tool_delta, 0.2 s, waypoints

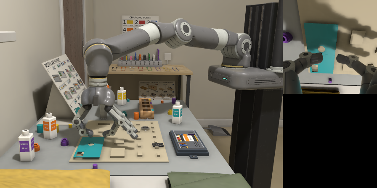R -143 361 914, -1 100 -5, 100 1 3, 30, tips 0 -28 158, 30 125 157, 0 25 160, -30 125 157. Camera 407, 0 23 97, 100 -2 0

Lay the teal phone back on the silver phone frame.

R501501516500500500500t500500500i500500500m500500500r500500500
